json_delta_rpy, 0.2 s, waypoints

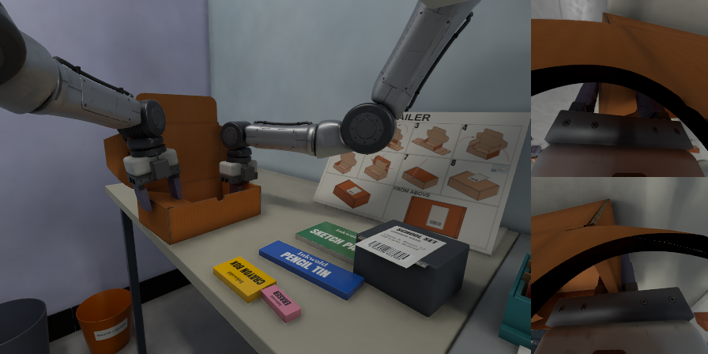R 490 -80 28, 0 0 -100, 1 -100 0, 9. L 488 139 73, 0 -16 -99, 2 -99 16, 59. Base. Camera -85 368 260, 70 -67 -23, -69 -72 1

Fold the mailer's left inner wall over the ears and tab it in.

{"right": {"position": {"x": 0.1, "y": 0.5, "z": 0.3}, "rotation": {"roll": 0.1, "pitch": -0.4, "yaw": 0.1}, "grip": 0.00}, "left": {"position": {"x": -0.6, "y": 1.8, "z": -1.5}, "rotation": {"roll": 0.8, "pitch": 0.2, "yaw": 0.0}}, "base": {"forward": -0.1, "left": 0.0, "turn_left": 0.0}}
